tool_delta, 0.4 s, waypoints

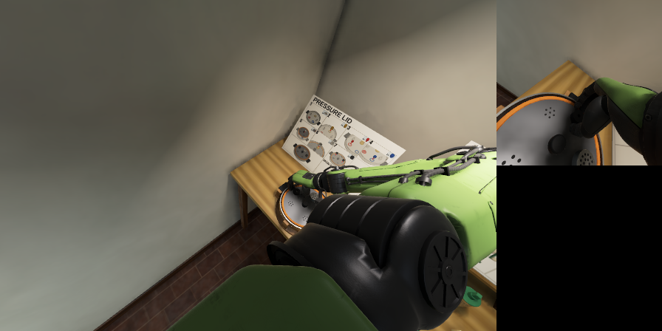R 199 703 374, -1 100 1, -67 -1 74, 32, tips 15 23 124, 24 70 125, 6 70 126, -10 40 66. Base. Head -37 54. Camera 785, 0 81 58, 100 0 0

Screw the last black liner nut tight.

R499501500500500500498t500502500i500498500m500497500r500500500 B500500500
